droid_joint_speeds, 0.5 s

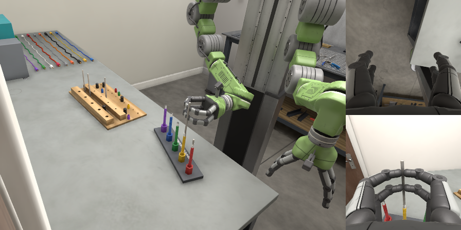R joints -61 -42 82 36 58 95 -14, 469 0 228, 96 -30 0, -30 -96 0, 1, tips 19 -9 130, 18 8 130, -18 8 130, -18 -9 131. L joints 26 -17 76 53 122 145 -174, 452 377 176, 0 0 -100, 0 -100 0, 126, tips 18 74 147, 18 -74 147, -18 -74 147, -18 74 147. Torso joints 832. Base. Camera 1054 394 670, -67 -51 -54, -65 76 8

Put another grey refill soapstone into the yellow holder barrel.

[0.01, 0.18, -0.23, -0.12, -0.04, 0.01, 0.17, 1.00, 0.000, 0.000, 0.000, 0.000, 0.000, 0.000, 0.000, 0.000, 0.000, 0.000, 0.000, 0.000, 0.00, 0.00, 0.00, 0.00, 0.00, 0.00, 0.00, 0.00, 0.000, 0.000, 0.000, 0.000, 0.000, 0.000, 0.000, 0.000, 0.000, 0.000, 0.000, 0.000, 0.000, 0.000, 0.000, 0.000]
